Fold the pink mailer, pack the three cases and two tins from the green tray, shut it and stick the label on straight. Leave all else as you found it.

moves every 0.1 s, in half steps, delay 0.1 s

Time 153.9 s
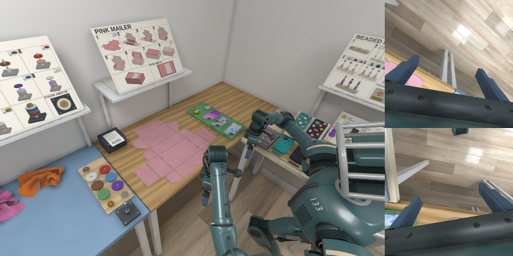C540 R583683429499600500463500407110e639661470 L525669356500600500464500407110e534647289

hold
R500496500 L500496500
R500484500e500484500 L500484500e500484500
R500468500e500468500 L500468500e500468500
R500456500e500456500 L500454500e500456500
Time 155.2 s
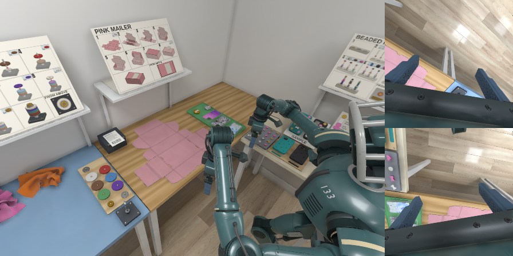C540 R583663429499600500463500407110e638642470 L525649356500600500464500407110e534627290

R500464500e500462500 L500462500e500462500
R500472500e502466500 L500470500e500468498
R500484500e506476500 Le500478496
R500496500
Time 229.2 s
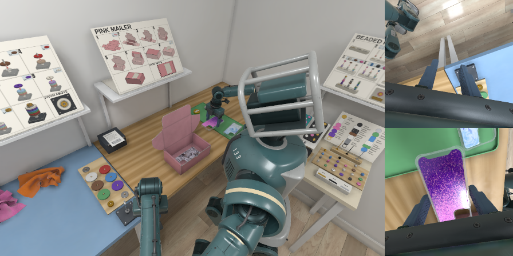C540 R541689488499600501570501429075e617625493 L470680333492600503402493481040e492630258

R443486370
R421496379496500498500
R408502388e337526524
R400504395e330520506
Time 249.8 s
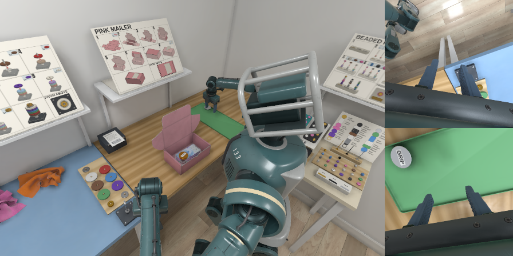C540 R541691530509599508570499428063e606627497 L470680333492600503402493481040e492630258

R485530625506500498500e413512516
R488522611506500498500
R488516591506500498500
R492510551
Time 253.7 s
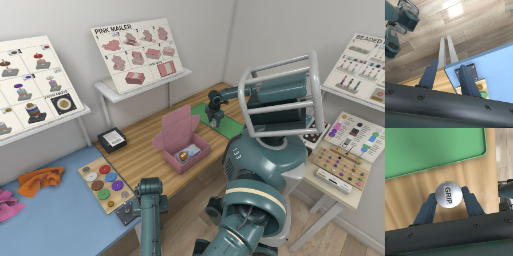C540 R542687483512598515571502429049e610626496 L470680333492600503402493481040e492630258

R425500383e353518525
R410506392e338518512
R403506401e331516490
R401508403
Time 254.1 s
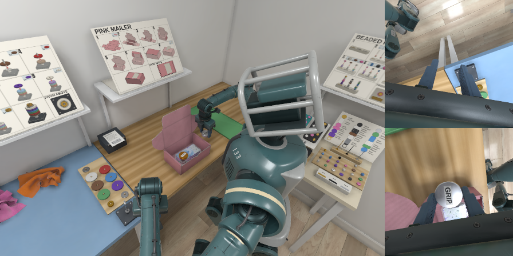C540 R526687460512598514571501429049e582630500 L470680333492600503402493481040e492629258

R410520414
R440552442
R470576470
R489574491
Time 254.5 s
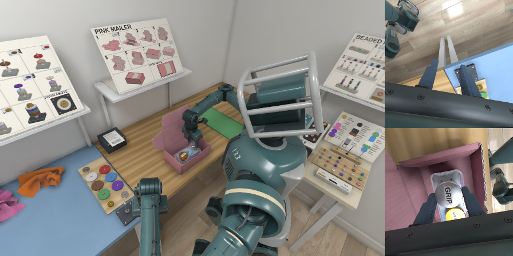C540 R510694445513598514571501429049e554635494 L470680333492600503402493481040e492630258

R496552498500500500514
R500526500500500500513
hold
hold
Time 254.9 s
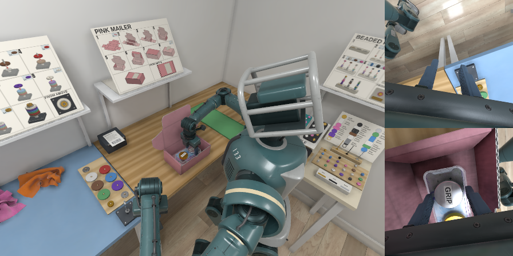C540 R509703444512598514571501429063e552640493 L470680333492600503402493481040e492630258

hold
hold
R500460500
R502416498498502500491e502462506
R507396491494512506500e513450511
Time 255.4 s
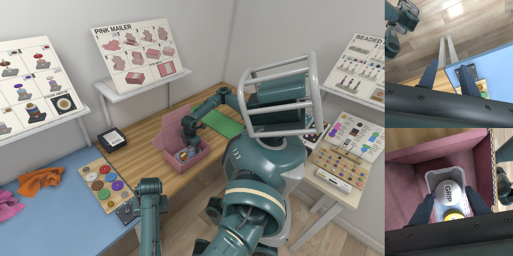C540 R509698444512598513571501429062e552639493 L470680333493600503402493481040e492630258

R517402485491522513478
R525412478487532517500
R526422476485538519500
R519452483489526513500
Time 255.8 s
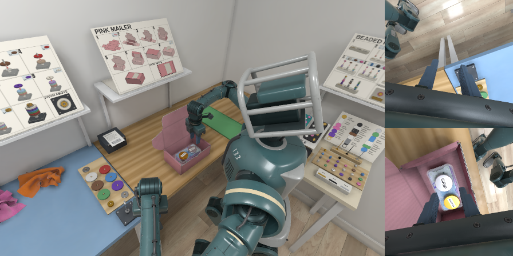C540 R513678440503600505557502418040e557630496 L470680333492600503402493481040e492630258

hold
hold
R498502500500500498500
R500500500
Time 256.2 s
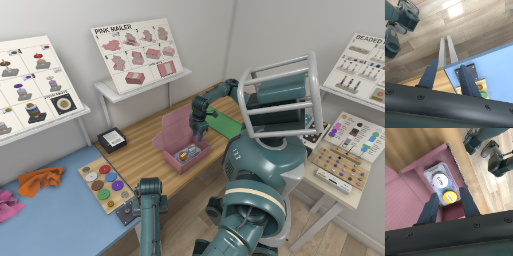C540 R514674439499600501550501414040e561628497 L470680333492600503402493481040e492630258

B500500499
B498500492
B496501478
B493502462
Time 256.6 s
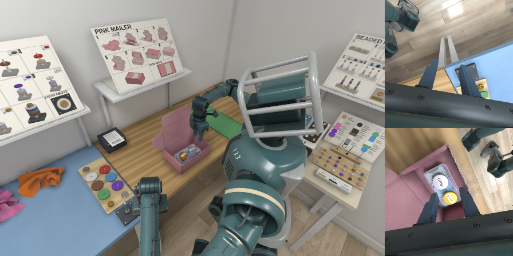C540 R516674439500600501549501413040e562628497 L470680334493600503402493482040e491630259

B490502447
B487502437
B486503430
B486504427
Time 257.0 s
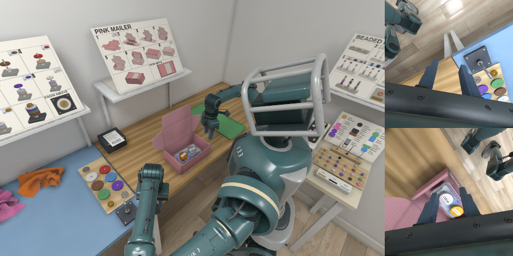C540 R532674446500600501534501406040e584628496 L470680349493600504400493498040e481630270

B486504428
B487503433
B489502442
B491502455
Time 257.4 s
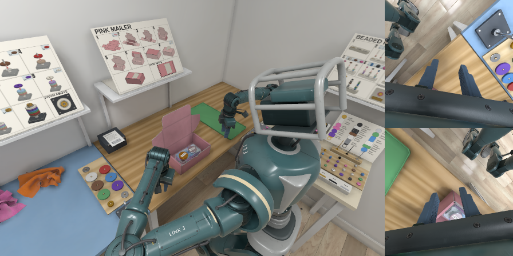C540 R552674449500600501517501401040e616628488 L474680366494600506402493517040e468630288

B494501470
B497501485
hold
hold
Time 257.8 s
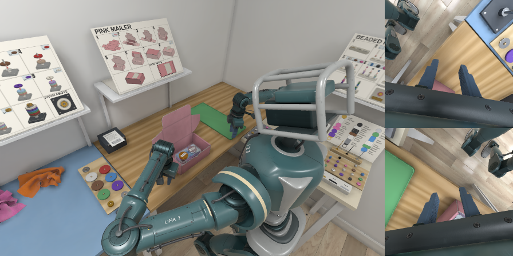C540 R563674449500600501507501400040e631628481 L477680374495600506404493526040e463630298

R500500500
hold
hold
hold
R462488525496480506500 L491482543504514496500
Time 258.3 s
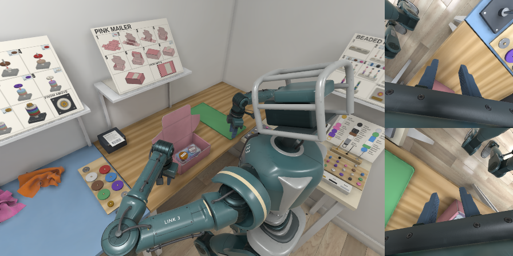C540 R563674450501600501507501400040e631628482 L477680374495600506404493526040e463630298

R423476548493462513500 L484462587505528492500
R406470561491454515500 L480454610507536487500
R406470561493452517500 L480454608509536487500
R406468559493452519500 L480452606509534489500
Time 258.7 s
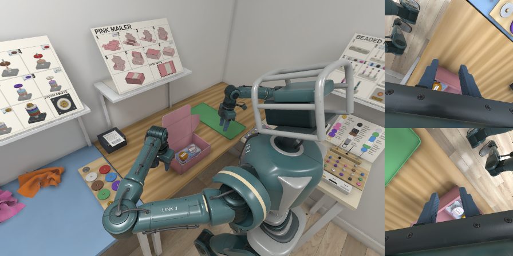C540 R551670458495600496528497404040e625628482 L474674389502600510409498541040e460629310

R406470559493454517500e440494502 L478454608509534489500
R406472559491460515500e430492499 L474458608507532487500
R404470555489468513500e419492494 L468460607507526485500
R404472553485478509500 L461466601507520483500
